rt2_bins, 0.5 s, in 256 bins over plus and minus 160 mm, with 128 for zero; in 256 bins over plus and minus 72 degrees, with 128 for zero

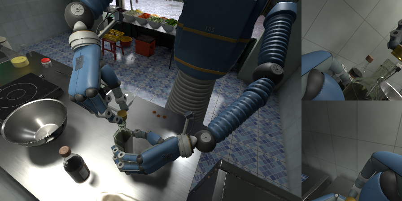R 921 -102 328, -13 51 -85, 97 24 -1, 11, tips 27 49 197, 29 101 200, 11 72 102, -19 69 90. L 921 -92 145, -7 -94 -34, -100 7 0, 66, tips 26 -31 198, 37 -122 200, 7 -123 199, -22 -122 194. Camera 1167 117 708, -64 -30 -71, -48 88 7

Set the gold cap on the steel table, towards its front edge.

0 93 127 134 128 128 106 255 128 128 128 128 128 128 128 128 128 128 128 128 128 133 129 128 128 128 91 128 137 128 128 120 128 128 121 128 128 119 128
